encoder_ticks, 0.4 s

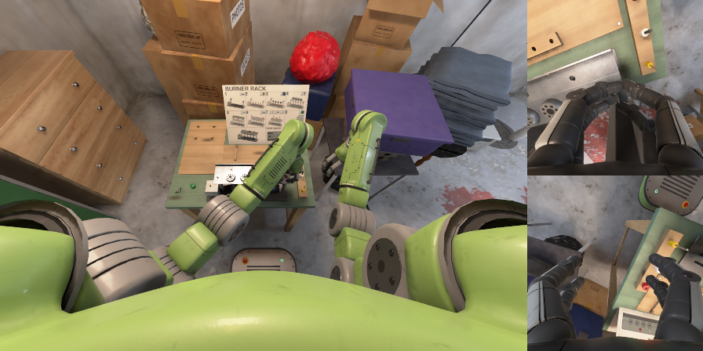R joints 17 -9 61 59 123 144 -5, 488 -326 143, 0 0 -100, -35 94 0, 98, tips 18 -57 147, 18 56 147, -18 56 147, -18 -57 147. L joints -40 -4 74 35 132 132 -119, 435 -98 156, -1 0 -100, -35 -94 0, 0, tips 18 16 146, 18 3 139, -18 -16 147, -18 10 146. Torso joints 779. Base. Head 0 62. Camera 95 -2 801, 47 0 -88, 0 -100 0
2245,1947,2740,2721,3444,3691,1991,98,18,-57,147,18,56,147,-18,56,147,-18,-57,147,1597,1997,2888,2447,3547,3551,693,0,18,16,146,18,3,139,-18,-16,147,-18,10,146,779,0,0,2048,2047,2754

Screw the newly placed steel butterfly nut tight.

2246,1948,2740,2721,3444,3690,1991,98,18,-57,147,18,57,147,-18,57,147,-18,-58,147,1599,2000,2885,2446,3548,3549,693,3,18,16,146,18,-3,141,-18,-18,147,-18,13,146,779,0,0,2048,2046,2754
